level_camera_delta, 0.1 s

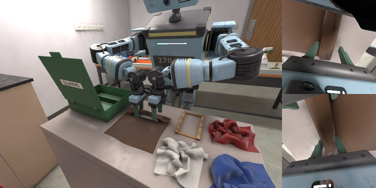R -30 405 598, 0 100 0, -47 0 -88, 40. L 65 388 553, 0 100 1, 49 -1 87, 64. Base. Camera 420, -2 44 90, 100 5 0

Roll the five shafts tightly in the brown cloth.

R500500500500500500497 L500506500500500500500
